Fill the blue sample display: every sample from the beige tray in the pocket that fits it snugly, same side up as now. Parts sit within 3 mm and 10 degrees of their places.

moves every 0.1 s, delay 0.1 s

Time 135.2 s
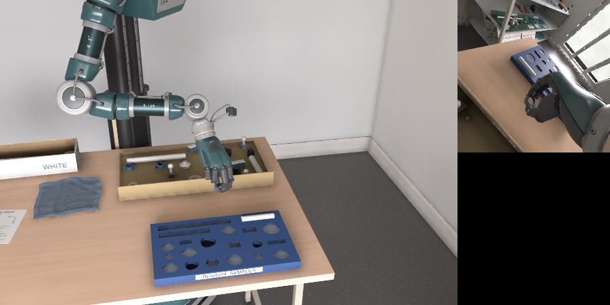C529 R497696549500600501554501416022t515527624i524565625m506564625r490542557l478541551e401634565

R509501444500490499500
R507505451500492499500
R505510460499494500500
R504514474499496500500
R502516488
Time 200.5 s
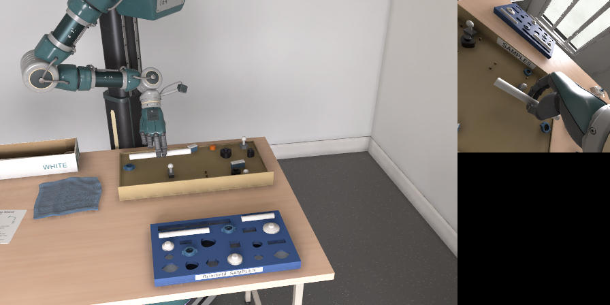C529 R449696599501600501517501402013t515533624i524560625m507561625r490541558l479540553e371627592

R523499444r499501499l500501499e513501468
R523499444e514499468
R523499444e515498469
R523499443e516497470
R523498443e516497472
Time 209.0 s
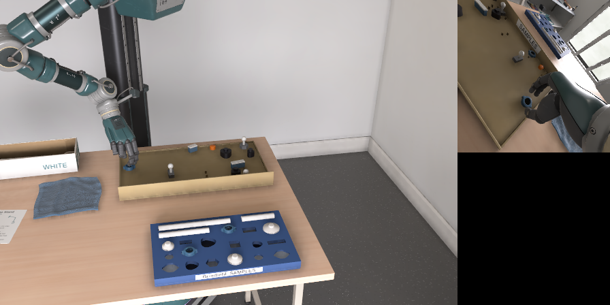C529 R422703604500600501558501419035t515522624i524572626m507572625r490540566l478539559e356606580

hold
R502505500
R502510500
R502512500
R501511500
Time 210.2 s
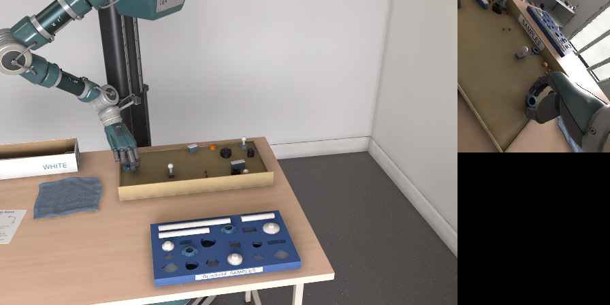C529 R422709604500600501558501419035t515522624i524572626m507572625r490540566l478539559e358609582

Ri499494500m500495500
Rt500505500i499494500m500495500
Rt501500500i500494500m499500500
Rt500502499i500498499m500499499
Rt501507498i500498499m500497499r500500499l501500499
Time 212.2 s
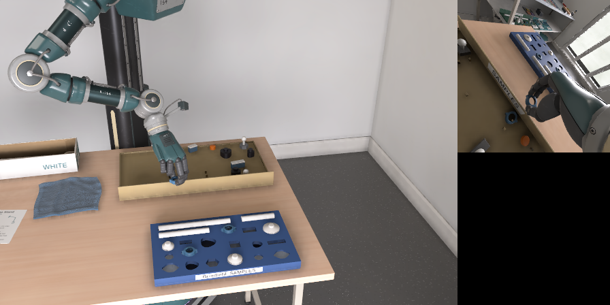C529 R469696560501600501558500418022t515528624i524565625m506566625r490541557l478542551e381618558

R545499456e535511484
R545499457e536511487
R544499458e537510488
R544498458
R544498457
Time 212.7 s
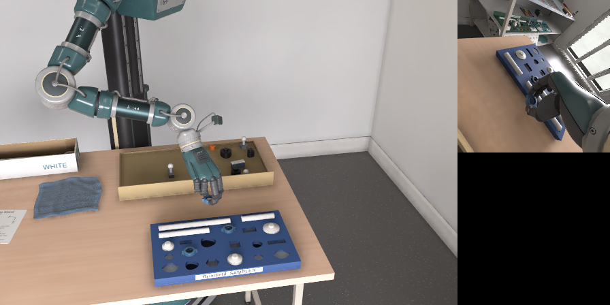C529 R493696536500600501557501418022t515528624i524565625m506566625r490543556l478542551e401624551

R544498457500501500500
R544498458
R544498458
R543500458t500511497
R542501459e554494495
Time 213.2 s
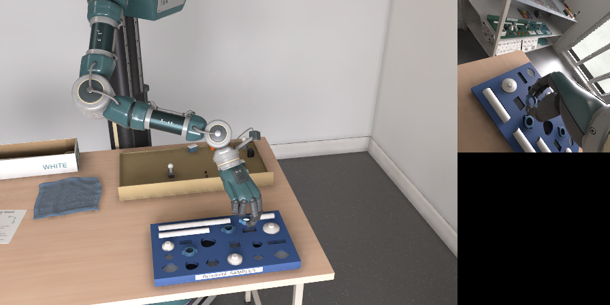C529 R518696513500600502557502418022t515528624i524565625m506566625r490543556l478542551e427626548

R537505465499501499500e552492498
R529510471
R518515482
R508517492
R501514499
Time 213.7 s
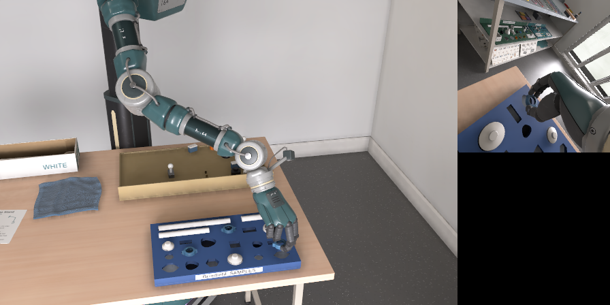C529 R534701497500600502556501417022t515528624i524565625m506566625r490543556l478542551e450623550

R499507501
R499501502499500500500
hold
hold
R499499501
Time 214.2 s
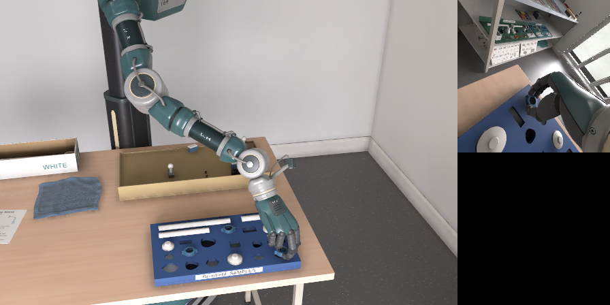C529 R534704497500600501556501417022t515528624i524565625m506566625r490543556l478542551e451623550

hold
R498498502
R498498502
hold
hold
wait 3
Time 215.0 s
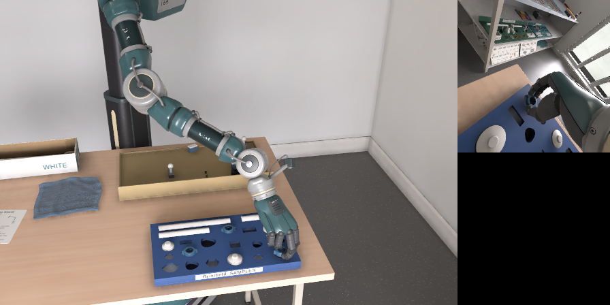C529 R534704497500600501556501417022t515528624i524565625m506566625r490543556l478542551e450624550

hold
R500499502500499500500
R500499503
R500499502500499500500
hold
R500500500
hold
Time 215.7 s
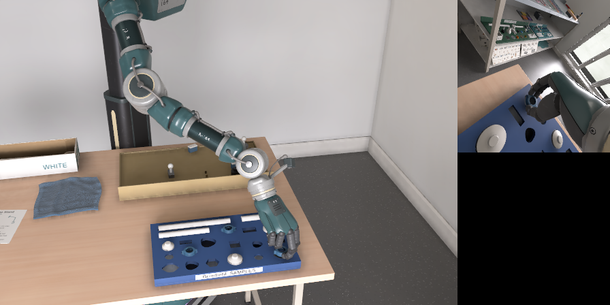C529 R534704497500600501557501418022t515528624i524565625m506566625r490543556l478542551e450623550

R499500501t499511498i499494499
R499500501
hold
hold
hold
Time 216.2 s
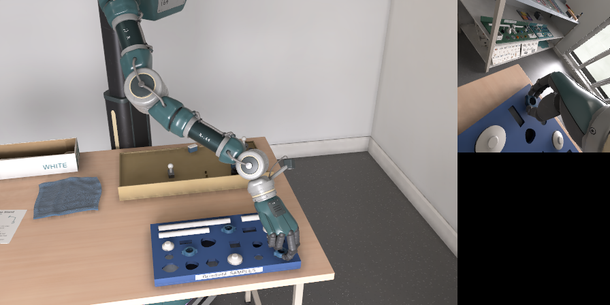C529 R534705497500600501557501418022t513528625i523564626m506566625r490543556l478542551e451623550

Rt501506498i500498499m500497499
Rt501500500i500501500m500499500
Rt500499500m500501500
Rt500499500i500502500m500502500
Rt500498500i500502500m500503500
Rt500497500i500503500m500503500
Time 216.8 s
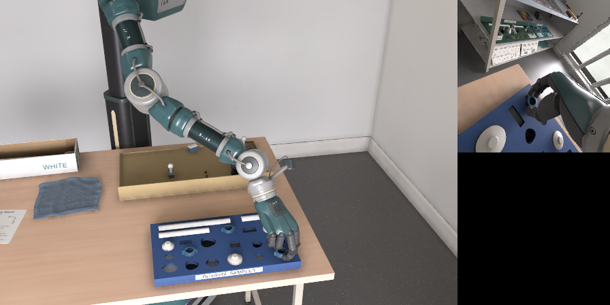C529 R534705497500600501557501418026t513526625i523566626m506568625r490543556l478542551e451623550

Rt500496500i500505500m500503500r500499501l500499501
Rt501498500i500504500m500501500r500497503l500500503
Rr500498506l500499504
Rl501497504
Rr500500503l501498504
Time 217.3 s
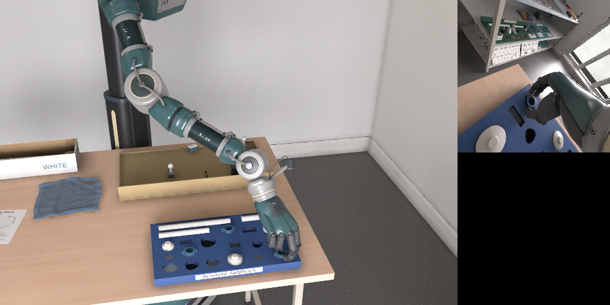C529 R534705497500600501557501418033t514523625i524571626m506571625r490540561l478541554e451623550

Rr500500502l501499504
Rr500500502
Rr500500502
Rr500500502l500500501
R498493504r500500502
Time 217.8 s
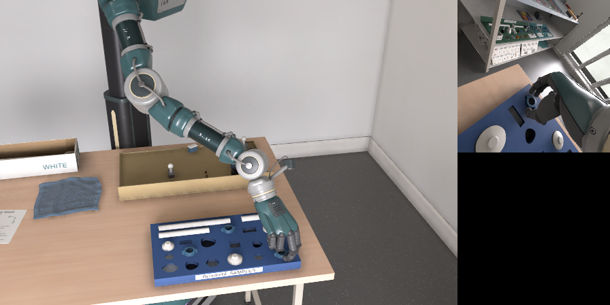C529 R534705497500600501557501418033t514523625i524571626m506571625r490540565l479539559e451623550

R496481510500498500500
R492476523499496500500
R486482542500494500500
R482491556500492500500
R481497562500491500500e462507503
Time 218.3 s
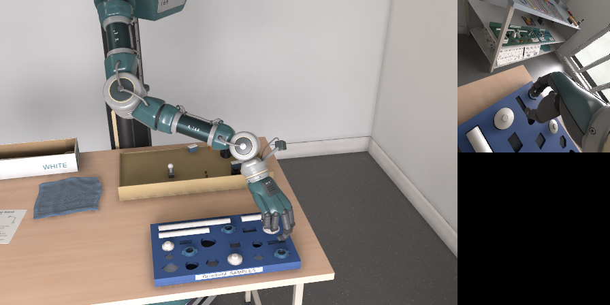C529 R529696512500600500564500423033t514523625i524571626m506571625r490540566l479539560e433627549

R480500563501490500500
R480501562501488501500
R480502562501487501500
R480501563500487500500
R480501562500487500500
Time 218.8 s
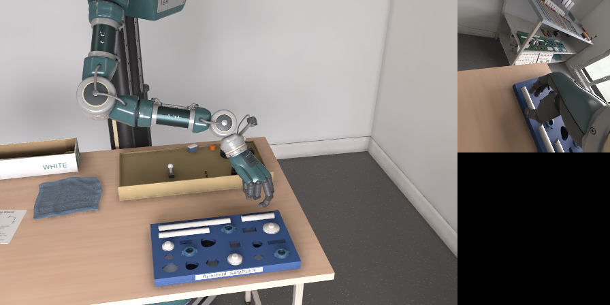C529 R518696545500600500579500438033t514523625i524571626m506571625r490540566l479539560e417629552

R480501562501487500500
R481501561501486500500e483501507
R480501561500486501500e485501507
R480500561500486501500e487503510
R480500562501487500500e488506512
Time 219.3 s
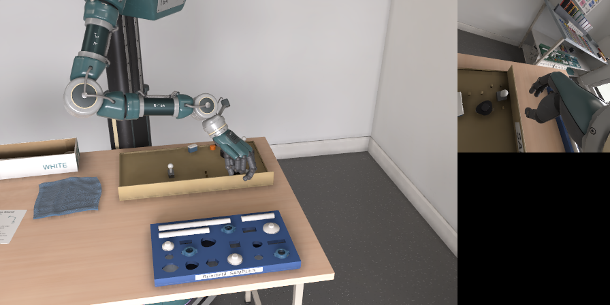C529 R506696577500600501592500460033t514523625i524571626m506571625r490540566l479539560e407631558

R480501562501487500500e489507514
R480501561500487500500e491507516
R481500561500488500500
R481500561500488500500
R480501560500489500500
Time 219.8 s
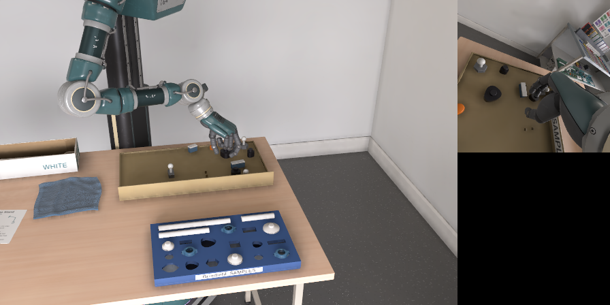C529 R496696610500600501598500482033t514523625i524571626m506571625r490540566l479539560e403636568

R480502558500491500500
R483505553500492500500e496509523
R486510544500494500500e499508520
R490513531500496500500
R494516517501497501500
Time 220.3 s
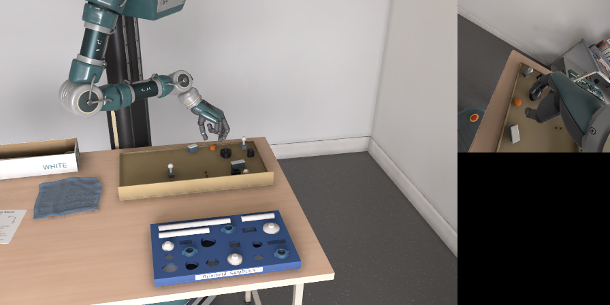C529 R487700635500600501600500495033t514523625i524571626m506571625r490540566l479539560e400641580

R498513507
hold
R501502501
hold
R500500501
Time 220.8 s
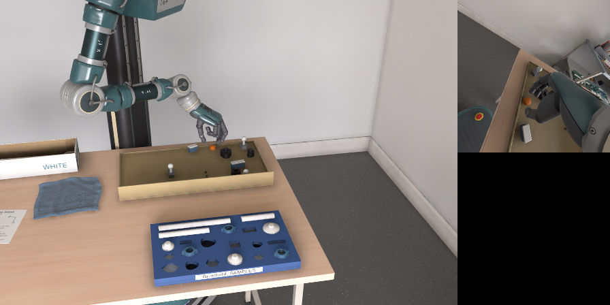C529 R486703636499600501600501497033t514523625i524571626m506571625r490540566l479539560e401641581

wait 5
R501500501
R502501500
hold
hold
hold
R501505501499502499500t501502500i500499500
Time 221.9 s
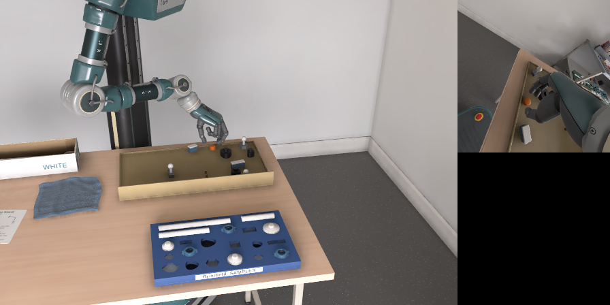C529 R487704636499600501600501497033t514523625i524571626m506571625r490540566l479539560e401641581

R501509501499504499500t501507499i500497499m500498499r500500499l500500499
R501511501500504500500t501503500i500497500m500498500r499500500l501500500
R501510501t500502500m500499500l501500500
R500508501t500505499i500497500m500498500r500500499l500500499
R500504501t500501500i500499500m501500500r500500501l500500501
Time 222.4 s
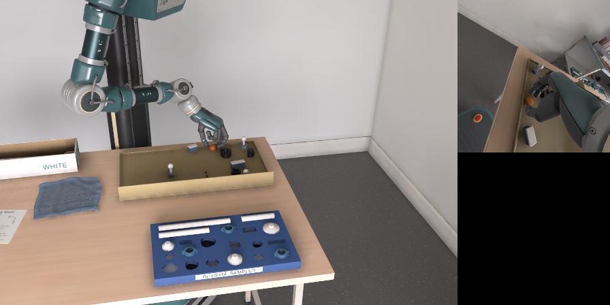C529 R487708636500600501600500492027t515527624i523568626m506569625r490540566l479539559e401642584

R500502501t500499500m500498500
Rr500500501l500500501
hold
hold
Rt500504500i500495500m500496500
hold
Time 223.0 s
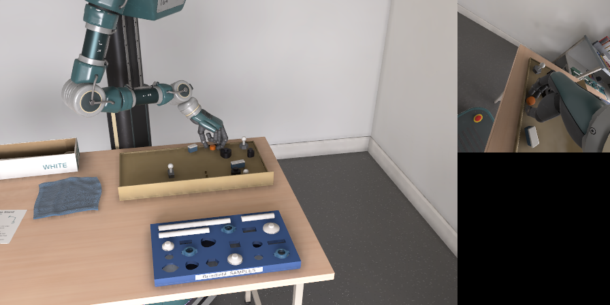C529 R487709636500600501600500492025t515527624i524567625m506567625r490540566l479539560e401642584

Rt500505500i500495500m500496500
Rt500504500i500495500m500496500
Rt500504500i500495500m500496500
Rt500499500i500499500m500495500
Rt500504499i500498499m500499499l500500499
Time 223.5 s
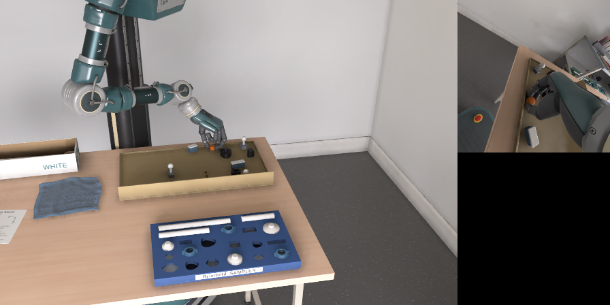C529 R487709636500600501600500492014t515531625i524560626m506561625r490540566l479539560e401642584

Rt501509497i499496498m500498498r500500498l500500498
Rt501512496r500500497l501500497
Rt501508498r500500497
R501493500i499495499m500496499r500500497l501501497
R501481498500501500500r500500497
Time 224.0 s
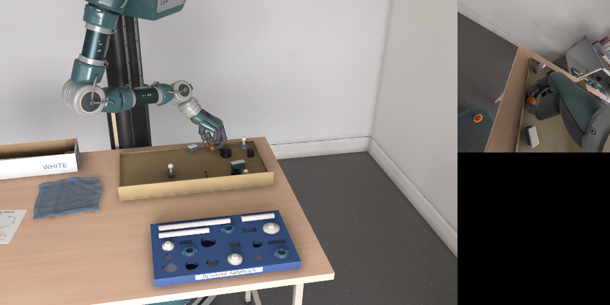C529 R487709636500600501600500492013t515533624i524560625m506562625r490540563l479539557e400642584

R503473488500503500500t501508498r500500497l501500498
R507472470500505500500r500500497l500500498e499493479
R511479454500507500500l500500498e501490471
R513490446500509500500r500501497l500500498e501488471
R513497444500510500500t501509497l500501498
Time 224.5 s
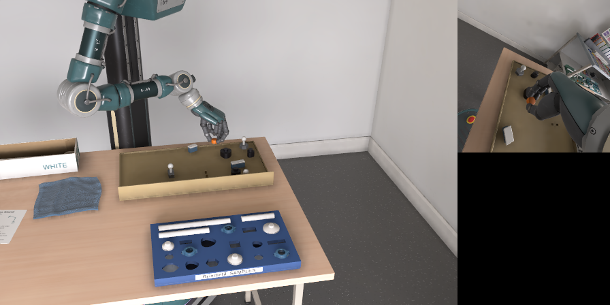C529 R490697621500600501599500484013t515532624i524560626m506561625r490540559l479540553e400638573

R513499443500510500500i499495498
R513499443499511501500m500496498r500501499l500501499
R513499443499512500500t501509498l500501499
R513499443500513500500r500501499
R513499443500513500500t501510497r499501499e506490480
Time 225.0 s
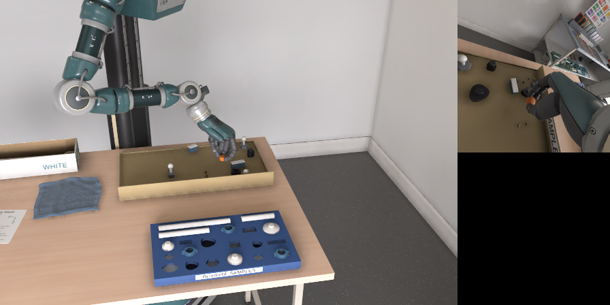C529 R497696593500600501594500466013t515533624i524560625m506561625r490541557l478541552e400633564

R513499443499513500500r499501499
R513499443499513500500t501511497r499502499
R512499443500513500500i499494498m500495498
R512499443500514500500
R512499443499514500500
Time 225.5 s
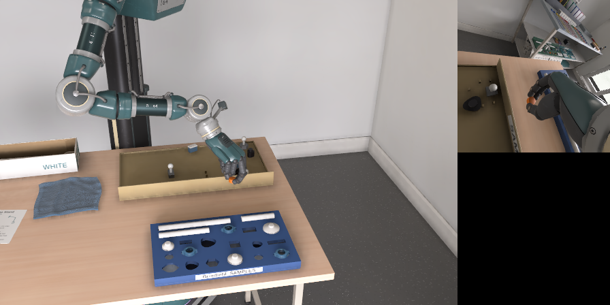C529 R505696559500600502581501442012t515533624i524560625m506561625r489543556l478542551e406629555

R513499444499513500500e516495488
R513499444500512500500
R512498443500512500500
R512498443499511500500
R513498444499511500500
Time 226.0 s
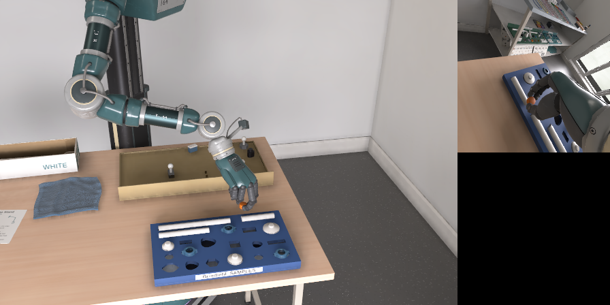C529 R512696527500600502566501424012t515533624i524560625m506561625r489543556l478542551e416627549

R512499445499510500500
R511501447499508500500
R510505454499507499500
R508510463499506499500
R505515477
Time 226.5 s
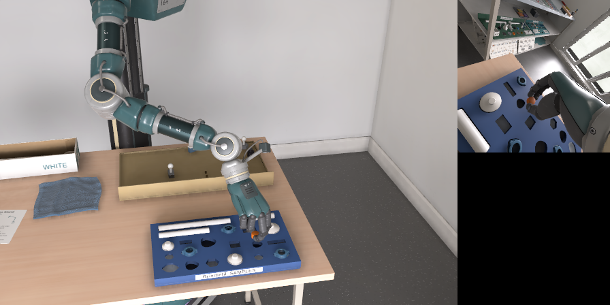C529 R519698499500600502553501415012t515533624i524560625m506561625r489543556l478542551e432625547

R502516490499502500500
R500512499
R500505501
R499501501
hold
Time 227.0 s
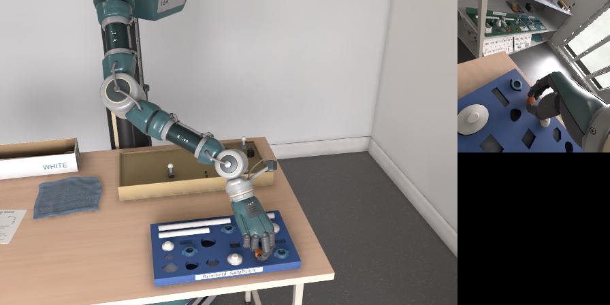C529 R520704494500600501550501414012t515533624i524560625m506561625r489543556l478542551e437626548

hold
hold
hold
R499498503
hold
hold
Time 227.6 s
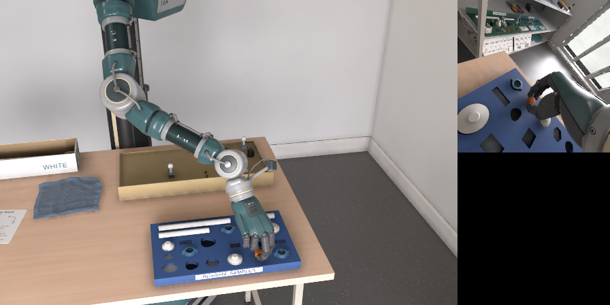C529 R520704495500600501550501414012t515533624i524560625m506561625r489543556l478542551e436626549

hold
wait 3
R500499500
R500500500
R500500500
R499501500
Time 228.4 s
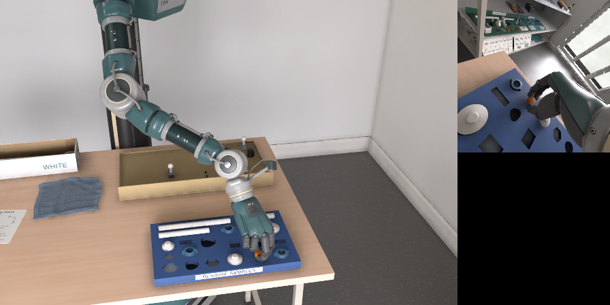C529 R520704494500600501550501414012t515533624i524560625m506561625r489543556l478542551e437626548

hold
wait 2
Rt501505498i500497499m500497499
Rt500501500i500499500m500499500
Rt500499500i500501500m500501500
Rt500499500i500502500m500502500
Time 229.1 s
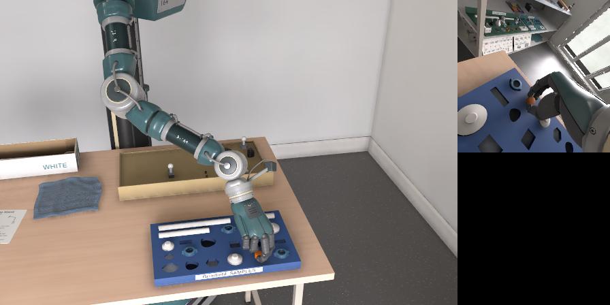C529 R520705494500600501550501414014t515532624i524560625m506562625r489543556l478542551e437626549

Rt500498500i500503500m500503500
Rt500497500i500503500m500503500
Rt500495500i500507500m500505500r500498504l501498502
Rr500499503l501498503
Rt500497500r500498507l500498505
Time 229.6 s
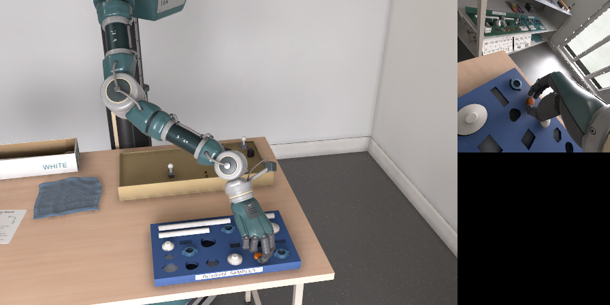C529 R520705494500600501550501414024t515527624i524566625m506567625r490542558l478541552e437626549

Rr500500504l500499503
Rr500500504
Rr500500502l501500502
R500498501r500500502
Rr500500502
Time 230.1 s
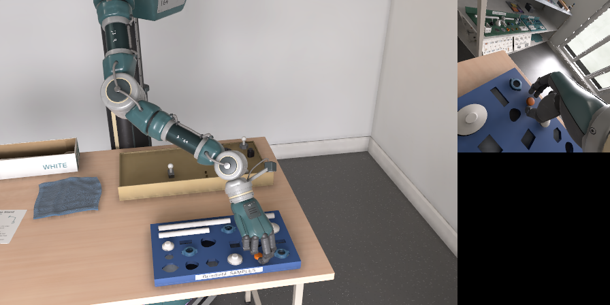C529 R520705494500600501550501414028t515525624i524569625m506568625r490541564l479539557e437626549

Rl500500502
Rr500499501
hold
R498493505t500501500i499499500r500499501
R496481510t501505499i499497499m500498499r500500499e486495493
R492477522t500502500i500498500m500498500r500500501
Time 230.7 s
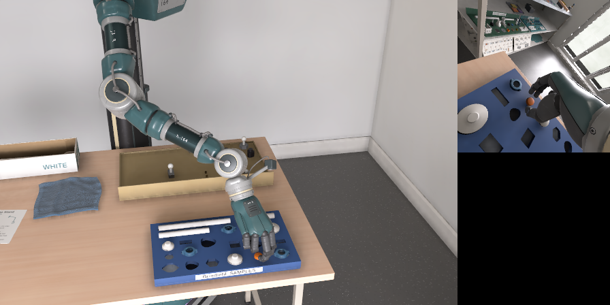C529 R519701496500600501550500414026t515527624i523568625m506568625r490540566l478539559e433625547

R486482540500499500500t500501500i500499500m500499500r501500500
R481491554t500504499i500498500m500498500r500500499l501500499
R479496559t500499500i500501500m500501500r500499500l501500500
R480499561501499500500t500503500i500498500m500498500r500500499
R480501561t500499501r500500501l500500501
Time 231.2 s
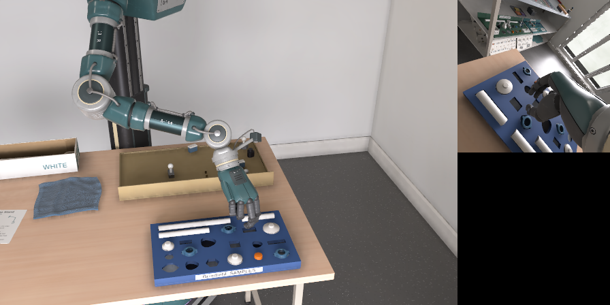C529 R510696522501600501551500414022t515529624i524566625m506567625r490540566l479539559e415628551

R480501561500499501500t500501500i500499500m500499500e476506513
R480501561500498501500t500506498i500497499m500497499r500500499l500500499
R479501560t500499500i500499500m500500501r500500501l500500501
R479501561i500500501m500500501r500500501l500500501
R480501561500499500500i500501501r500500501l500500501
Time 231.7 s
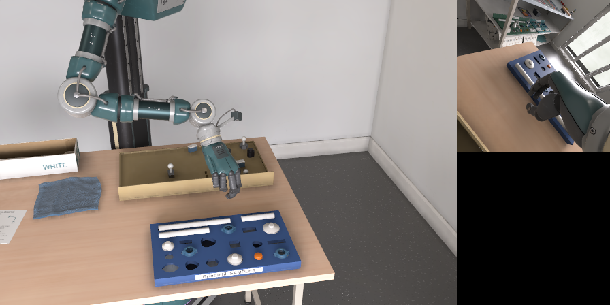C529 R498696554501600501553500415019t515530624i524564625m506565625r490540566l479539560e403632561

R480501560e485507522
R479501560501499500500
R479500560501498501500
R480500560
R480501560500499500500e489508529
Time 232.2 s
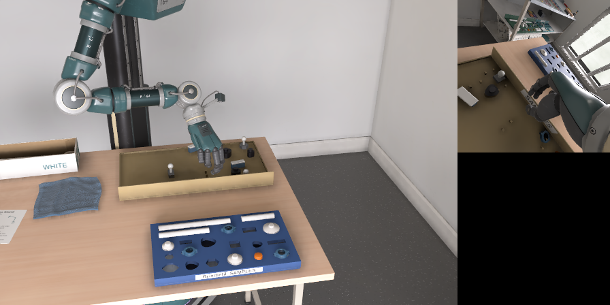C529 R487696585500600501555501417021t515529624i524564626m506565626r490540567l479539560e396637575

R480501560500499500500e489507530
R480501559e490506532
R480501559500499500500e491504533
R480501557e492503533
R482503552500499500500e493502530
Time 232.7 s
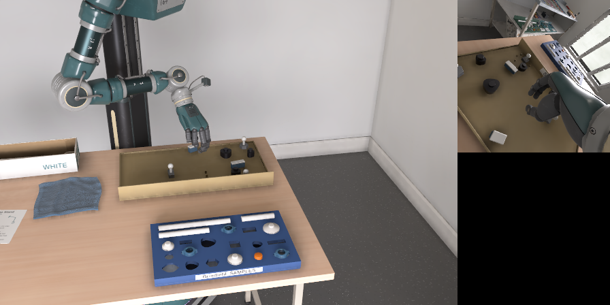C529 R475696617501600501556500417021t515529624i524564626m506565626r490540567l479539560e390640593

R486505544e496501526
R489508532
R494511520
R497509511
R499505504
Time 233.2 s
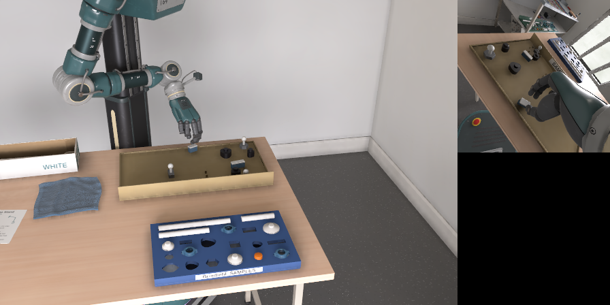C529 R470700632501600501557500418021t515529624i524564626m506565626r490540567l479539560e389640602

hold
hold
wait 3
R502501499
hold
hold
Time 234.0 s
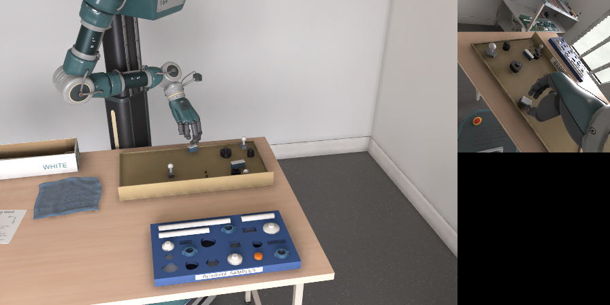C529 R470700632501600501557500418021t515529624i524564626m506565626r490540567l479539560e389640602

hold
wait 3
R501506501
R501512501
R501515501
R501514500
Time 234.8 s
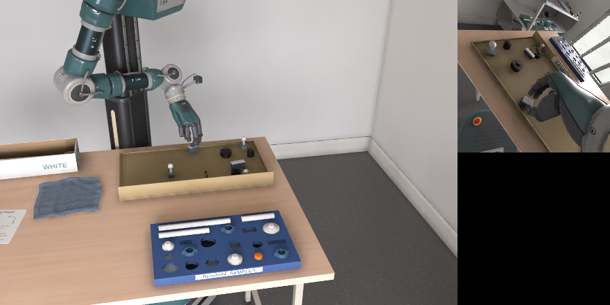C529 R470703632501600501557500418021t515529624i524564626m506565626r490540567l479539560e390641602

R501510500
R500506500
hold
hold
hold
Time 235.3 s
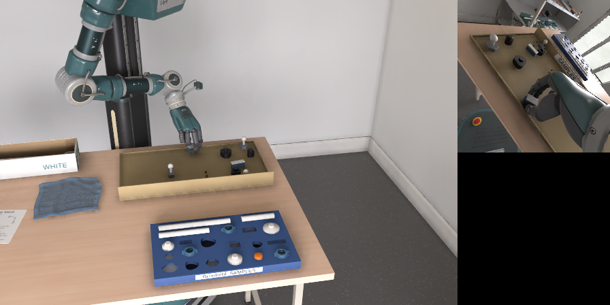C529 R470707632501600501557500418020t515529624i524564626m506565626r490540567l479539560e391641603

Rt500505501i500494500m500494500
hold
R501500501t500505500i500493500m500494500
Rt500507499i500493499m500494499
Rt500502499m500494499
Rt500505499i499498499m500498499r500500499
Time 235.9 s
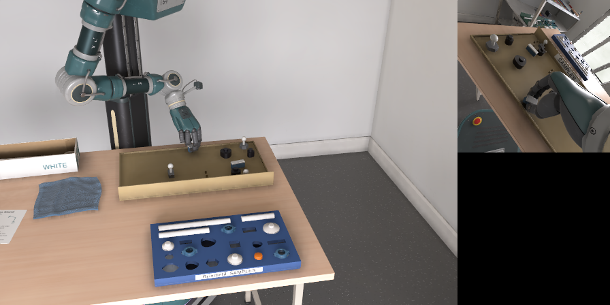C529 R470707632501600501557500418009t515533625i524557626m506557626r490540567l479539560e391641603

Rt501510497i499497499m500498498r500500498l500500498
Rt502515495i499496498m499496497r500500497l501500497
R501493500i499494498r500500497
R501480498t501512496i499493497m499494497r500500497l501501497e497499496
R500472486500501500500r500500497e494497489
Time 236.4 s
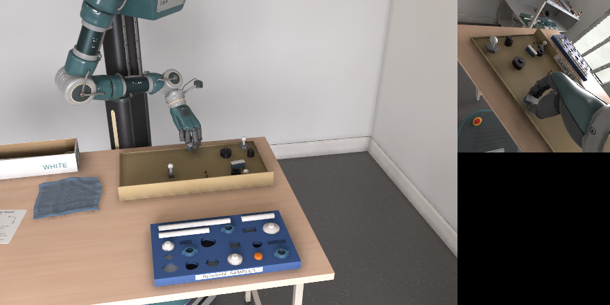C529 R470703632501600501557500418007t515535624i524557626m506558625r490540563l479539557e390641602

R501472468500503500500m500494498r500500497l500500498e492494479
R502480452499504500500r500500497l500500498e492492471
R502490443499505500500e493491466
R502497440499506500500r500501497l500501498e494489465
R503499440499506500500e495488465
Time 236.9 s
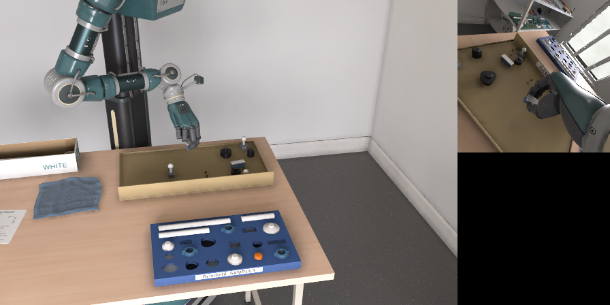C529 R471695606501600500550500413007t515535624i524557625m506558625r490540559l479540553e386636587

R503499440499506500500e496487466
R502499440499507500500r499501499l500501498e497486468
R502499440499507500500e498485469
R502499439499507500500e499485471
R502499440499507500500r500501499e500485473
